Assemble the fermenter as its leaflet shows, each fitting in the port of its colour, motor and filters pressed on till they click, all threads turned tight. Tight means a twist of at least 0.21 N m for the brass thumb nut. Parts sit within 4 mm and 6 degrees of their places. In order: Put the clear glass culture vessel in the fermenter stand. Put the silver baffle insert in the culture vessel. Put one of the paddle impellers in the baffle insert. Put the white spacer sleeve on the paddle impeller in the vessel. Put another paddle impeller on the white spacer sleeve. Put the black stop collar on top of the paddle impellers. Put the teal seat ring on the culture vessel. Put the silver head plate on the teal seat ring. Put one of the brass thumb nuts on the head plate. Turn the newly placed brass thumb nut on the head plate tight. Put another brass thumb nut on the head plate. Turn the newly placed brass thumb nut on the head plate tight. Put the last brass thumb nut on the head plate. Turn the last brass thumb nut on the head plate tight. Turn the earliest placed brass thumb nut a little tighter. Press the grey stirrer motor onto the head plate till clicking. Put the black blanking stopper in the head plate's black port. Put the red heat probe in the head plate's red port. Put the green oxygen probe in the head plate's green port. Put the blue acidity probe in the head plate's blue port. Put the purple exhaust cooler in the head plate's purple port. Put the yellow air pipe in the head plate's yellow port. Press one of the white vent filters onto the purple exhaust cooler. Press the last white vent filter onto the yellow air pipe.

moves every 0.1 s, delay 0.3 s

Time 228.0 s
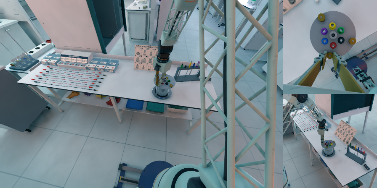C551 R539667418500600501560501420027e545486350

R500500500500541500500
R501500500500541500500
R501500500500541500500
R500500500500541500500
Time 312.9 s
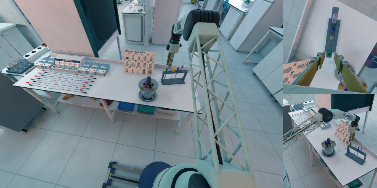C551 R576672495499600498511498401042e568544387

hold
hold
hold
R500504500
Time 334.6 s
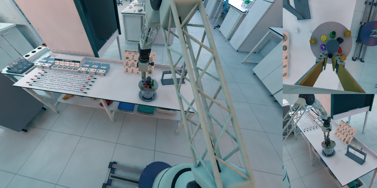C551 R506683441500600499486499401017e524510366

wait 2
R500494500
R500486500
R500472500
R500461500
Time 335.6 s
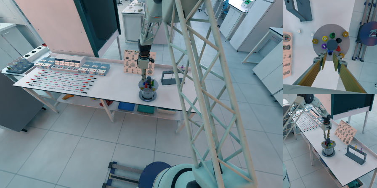C551 R506673441500600500486500401029e525503361

R533477517499498500500
R543484523499497500503
R549490525499497500500
R551494526499497500504
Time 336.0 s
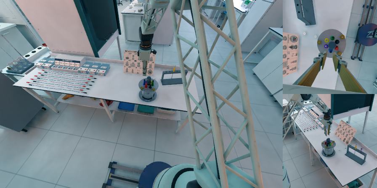C551 R509655442500600500487501401029e529493355

R551497526500497500500
R551499526501497500500
R550500526501497499500
R550500526501497499503
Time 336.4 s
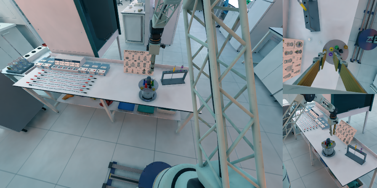C551 R528649452500600499491499400033e540495358

R550503526501497499500
R551503525501497499500
R550503525502497499500
R550504526502497499503
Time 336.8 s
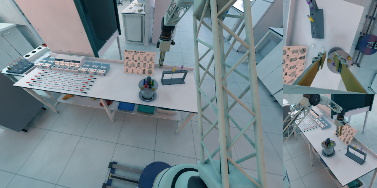C551 R549649463499600499496499400036e553502364

R551505526501497499500
R550505526501497499500
R550506526502497499500
R550506525502497499500
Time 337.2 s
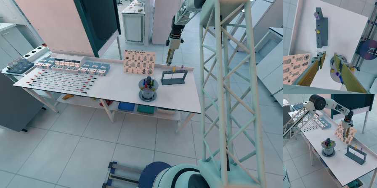C551 R569650474499600499500499400039e564511370

R550507525502497499500
R549510526501497499504
R549512526501497498500
R548514526502497498505
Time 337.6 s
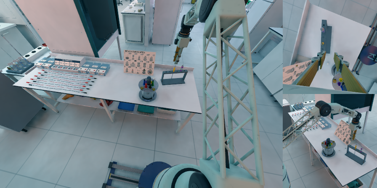C551 R590651485498600499505499400039e576524377

R543519522502498499500
R535522518502498499500
R521522513
R508517507
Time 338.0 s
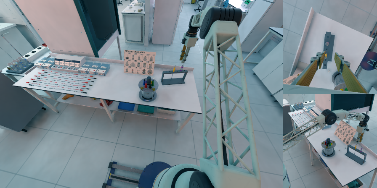C551 R611655495499600498510498400044e588544384

R500509502
hold
hold
hold
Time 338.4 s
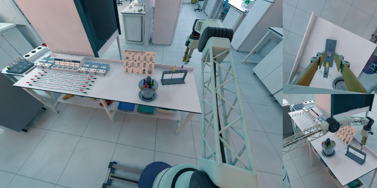C551 R620663500499600499512499401044e594561388

R500505501
R500512501
R499523501
R499531501
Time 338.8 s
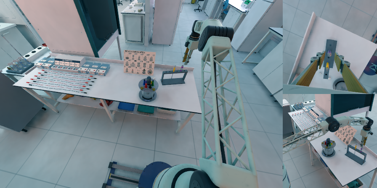C551 R620664500500600500511500401044e593559388

R499536501501501499500
R500536501
R500526501
R500516500
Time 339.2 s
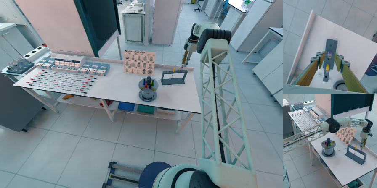C551 R620672501500600500511500401044e593564389

R500508500
hold
hold
hold
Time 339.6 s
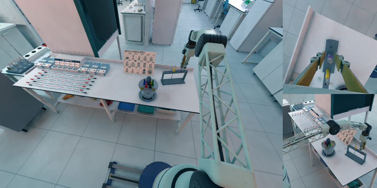C551 R620684501500600500511500401044e593569390

hold
hold
R500500500500500500463
hold
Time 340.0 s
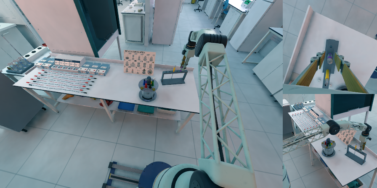C551 R620684501500600500511500401044e593569390

hold
hold
hold
hold
hold
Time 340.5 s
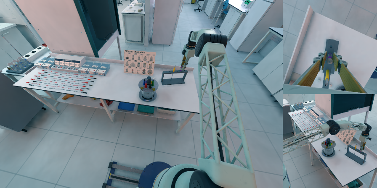C551 R620684501500600501511500401023e593569390

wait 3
R500493500
R499485500
R498472500500499500500
R496464498500498500500
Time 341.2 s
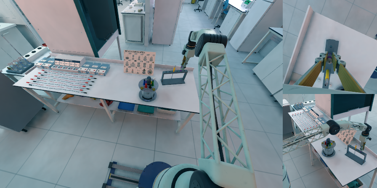C551 R620684501501600500511500401021e593569390

R485460493500492501500
R472462486499486501500
R463469483499483500500
R461476482498482499500
